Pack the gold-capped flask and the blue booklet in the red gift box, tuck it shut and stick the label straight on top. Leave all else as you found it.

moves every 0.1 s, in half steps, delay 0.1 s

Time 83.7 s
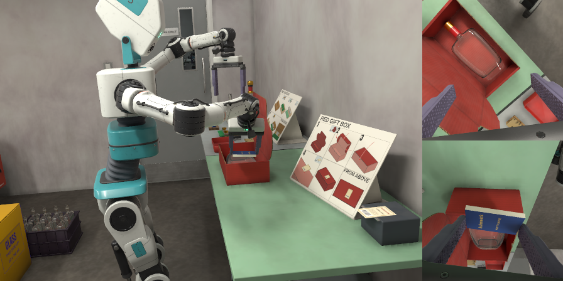C514 R525601605499581559400495505089e482546505 L519556676499600500414499550128e458498719

R503484607502516498500e555496565
R501490608500518498500
R503494607502518498500 L500500498502500500500
R505502607501518496500 L500500500
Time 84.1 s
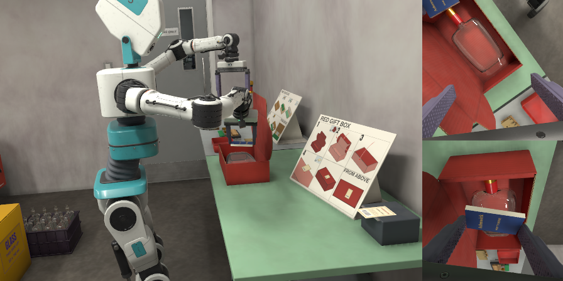C514 R526597629507581558402496517089e494545519 L522560679500600500410500544128e459500720

R505512607501520496500
R505522605501522496500
R504532601503522495500e525512593
R505544593503520495500e515524595
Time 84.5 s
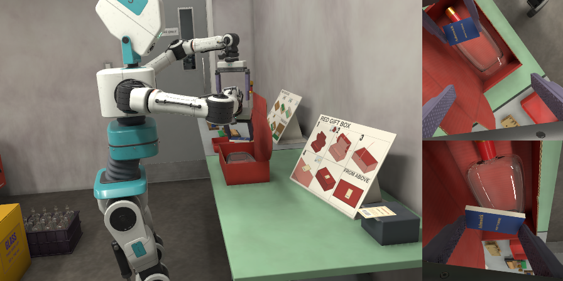C514 R527599652517580557405498531089e503547540 L522560679500600500410500544128e460500720

R505556580503520495500e505536584
R503572548
R503578518502506498500
R504566499
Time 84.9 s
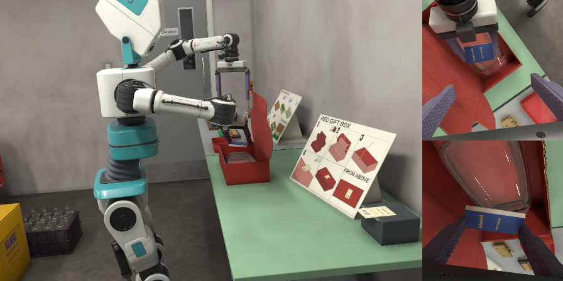C514 R527611670526579555410500543089e505554557 L522560679500600500410500544128e460500720

R501546496
R500524498
hold
hold
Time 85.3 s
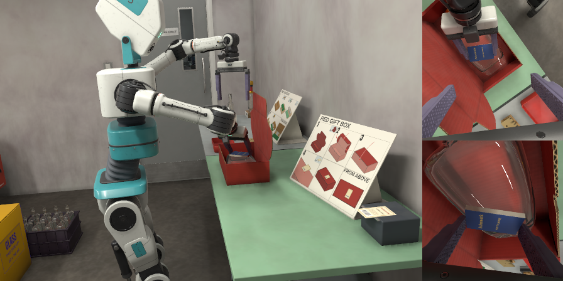C514 R527622670527578556410500544089e503560558 L522560679500600500410500544128e460500720

hold
hold
R502500500500500500519
hold
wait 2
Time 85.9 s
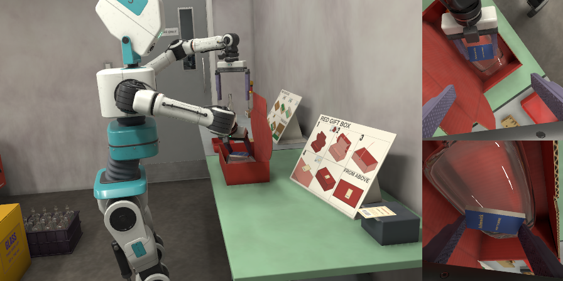C514 R528622670527579555410500544089e503560558 L522560679500600500410500544128e460500720

hold
hold
R500492498 L501500506500498500460
R500454498 L507504537500488500460
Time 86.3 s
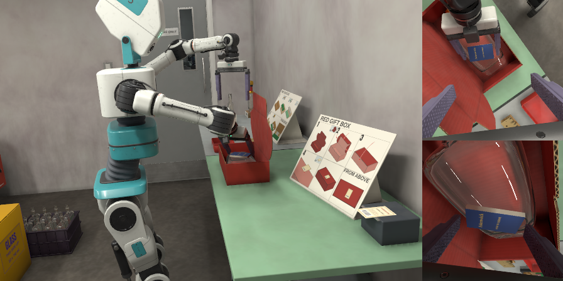C514 R527622670527579555410500544108e503560558 L522560679500600500410500544128e460500720

R501416494498498500460e515446493 L513508573500478502460
R499410470490496502460e515434481 L516508589499474504500
R497422442482492503460 L520510588501472504500
R499436419478488504500 L531510580502472500460
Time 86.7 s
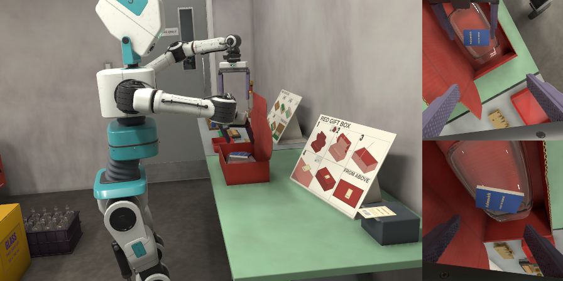C514 R527605665526581552409502542108e505551555 L525561695498600499404498529103e458502723

R501446406476486504500 L545514571502472498460
R504450402477484506460 L562522552502472498460
R506452401477484508469 L573532531504472497460
R506450401475484507500 L570542516504474497460
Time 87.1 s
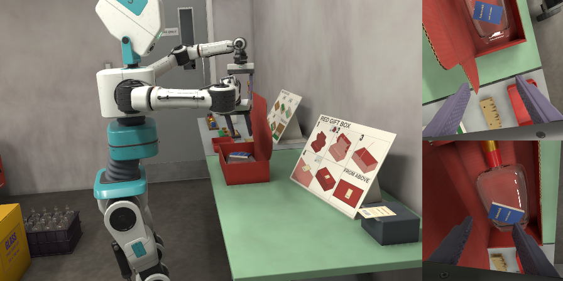C514 R528593645519589541405505532068e505540544 L536565708498600499400498507067e462506722

R505444406475482507500e490454469 L556544508501476496480
R508438411475482507500e489450472 L533530504501486496500
R512436412477482506500
R525434416477480506500
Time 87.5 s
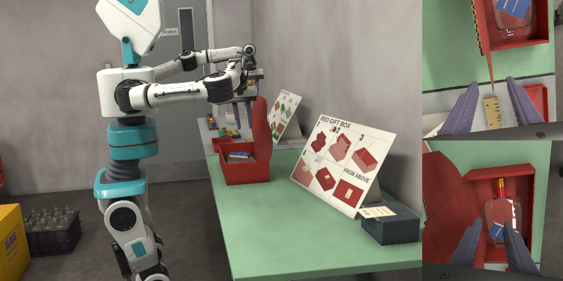C514 R530580625511596527402506518036e503530536 L546573710500600500400500493040e471513712

R541438423476480504500
R561454434476480504500
R579476443477480506500
R582508461477482506500
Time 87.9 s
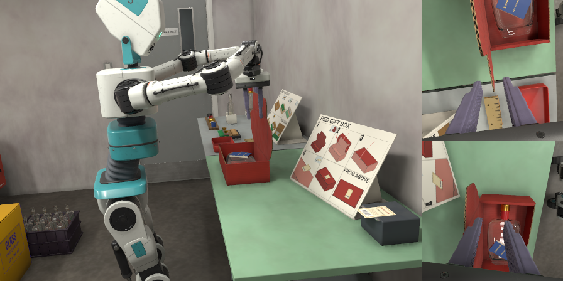C514 R540568609504599512400504502036e502523537 L546572710500600500400500494036e471513712

R575532476479486506500
R547528489486492503500
hold
hold
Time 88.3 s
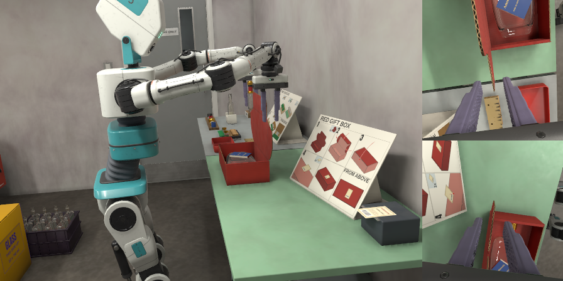C514 R553572605499600500400499493036e505522549 L546573710500600500400500494036e471513712

hold
R502528500e501506494 L500526502
R500552502500500500488 L500550502500500500488
R500552500 L500552502
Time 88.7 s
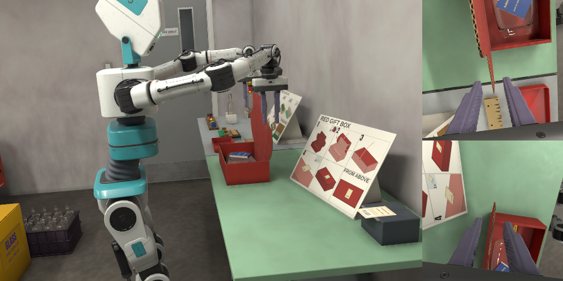C514 R553576605500600500400500493036e505522549 L546576710500600500400500493036e471514713

R500538500 L500538500
R500520500 L498520500
L500506500
hold
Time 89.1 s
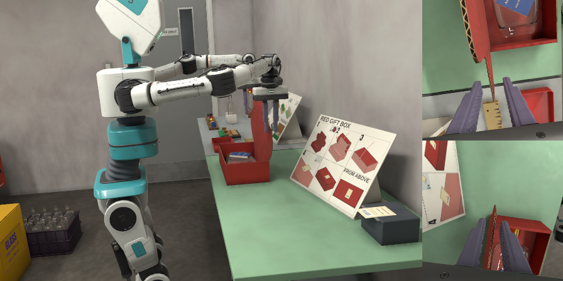C514 R553583605500600500400500493024e505526548 L545583710500600500400500493036e470517715

R500500500500500500476
L500500498500500500476
hold
hold
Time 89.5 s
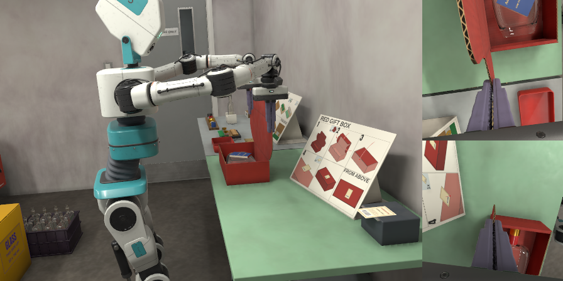C514 R553583605500600500400500493002e505526548 L546583710500600500400500493003e470517715

R500500500500502500500 L498498500500498500500
R494500501500516500500 L492498499500484500500
R486500501500530500500 L486498499500470500500e488486514
R482500501500536500500 L483498495500464500500e486482515
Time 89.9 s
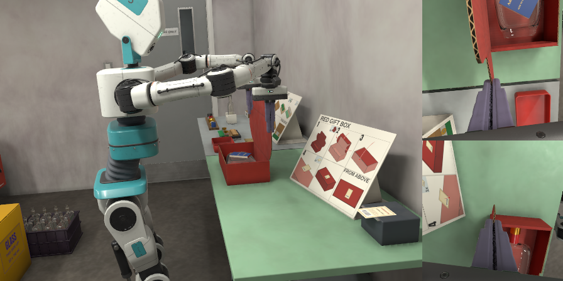C514 R552583605500600500400500501002e505527547 L544583710500600500401500485002e470517716

R482500503500538500500 L483498495500462500500
R483500505500538500500 L482498493498462500500
R483500505500538500500 L484498493498462500500
R483500507500538502500e497494494 L484498491498462500500
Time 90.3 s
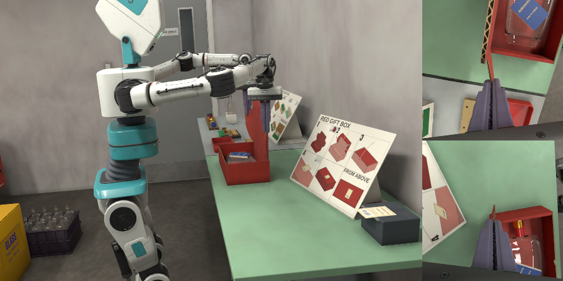C514 R548583606501600500404501529002e505527545 L541583709500600500409500458002e467514720

R483500507500538502500 L486498490500462500500
R485500509500538500500 L486498488500462500500
R486500511500538500500 L486498488498464500500
R486500511500538500500 L487498486498464500500
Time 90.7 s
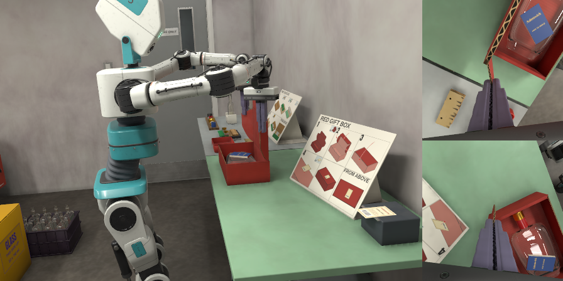C514 R544583607501600500416500554002e505526544 L537583707500600501425501434002e464512722

R488500512500538502500 L489498486500462500500
R488500512500538502500 L489498484500462500500
R488500512500538500500 L489498484498462500500
R488500514500538500500 L491498483498464500500e495486497
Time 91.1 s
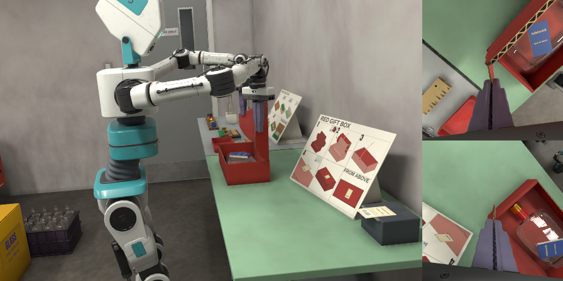C514 R542583610500600500435500576002e505526545 L535583704500600501446500416002e463510723

R490500514500538500500e502492512 L491498483500464500500
R493500516500538500500e499490508 L492498481500462500500
R493500516500538500500 L494498481500464500500
R495500515500538500500 L497498482500464500500
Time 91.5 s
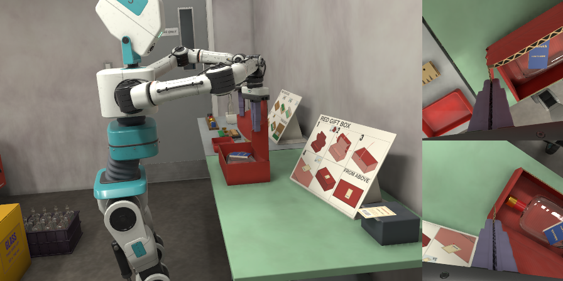C514 R539583613500600500459500591002e505525547 L533583700500600500472500404002e462507722

R495500515500538500500 L497498482500464500500
R495500515502538498500 L496500480500464498500
R493502516501536496500 L492502481499464494500
R484508513502532487500 L485506484499468486500
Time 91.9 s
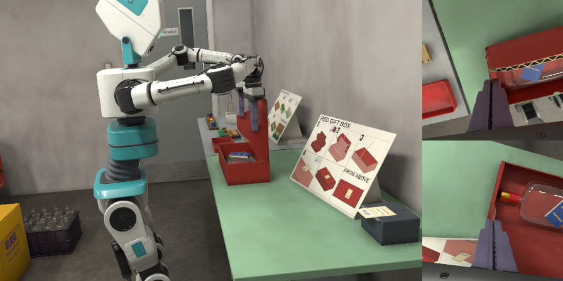C514 R538583617501600500486500599002e505525549 L532583697501600500500500400002e462506721

R475512511504526477500 L475512488500474478500e455486545
R466518504505516471500 L468518492501484469500e442494559
R464522501504510467500 L465524496500490465500e436500560
R463526499503506463500 L463528497499496464500e438514560
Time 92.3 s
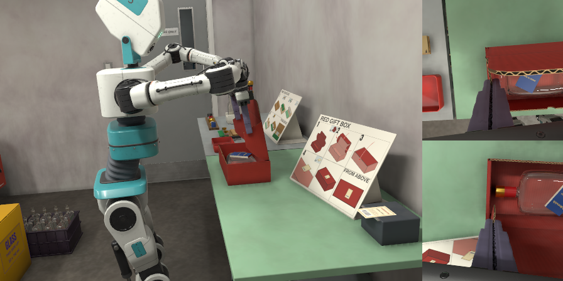C514 R532587619520598501502498600002e504524545 L527586694520598502516499401002e453503729

R465530498501502463500 L465530498502498465500e444536561
R467532498502500465500 L465532500502498467500e453548553
R467534498502500467500 L467536500500500467500e458558546
R469536498502502467500 L469538499501500469500e463564541
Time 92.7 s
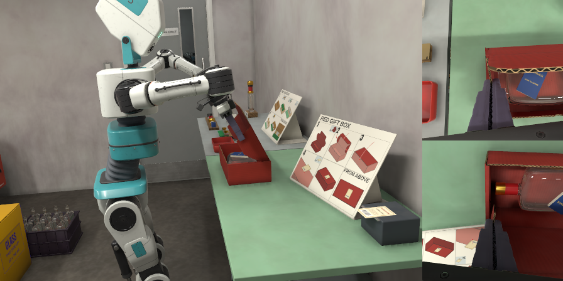C514 R525593618548588504502495600002e504525542 L519593693548588504516496401002e440509742

R473534499502502469514 L473536499501500471500
R484522499501500482500 L484524499499500484500
hold
L498502500
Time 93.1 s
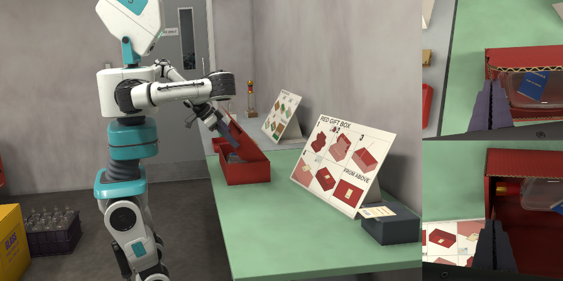C514 R520599618563577504501494600010e506529547 L515599693564577504515494401002e434521749

R496496503
R482478503e500482502
R468462504500496500500e499472504
R476468514498482498500e496478503
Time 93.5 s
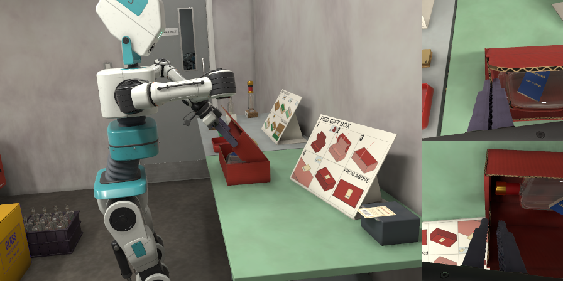C514 R518596618563578505501493600016e505528548 L515598693563577504515494401002e434521749

R491484526493470495500e499484496
R498492531493464495500e497488492
R498494533493462495500e496488489
R498492533493462495500
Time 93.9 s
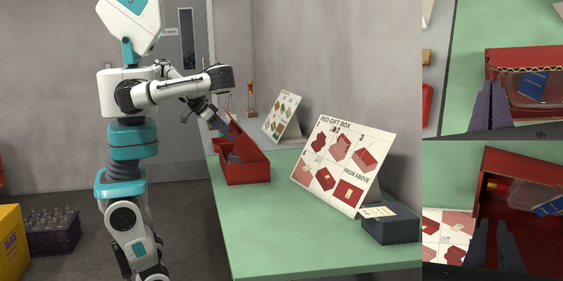C514 R515592624563576516478498598016e505524547 L515598693563577504515494401002e434521749

R498492531493464495500
R498494531495464495500
R496494533495464493500
R496490533494464491500
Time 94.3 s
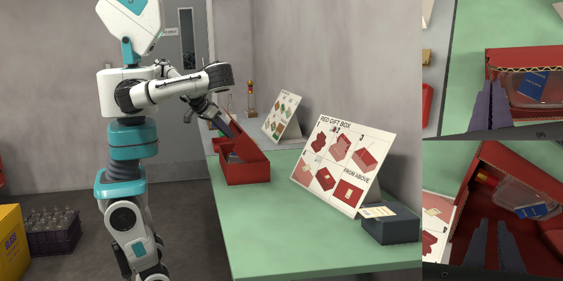C514 R515591631560575529452504588016e504522545 L515598693563577504515494401002e434521749

R494488532494464489500
R494488532496464489500e494486491
R494490532496464487500
R494488532496466487500
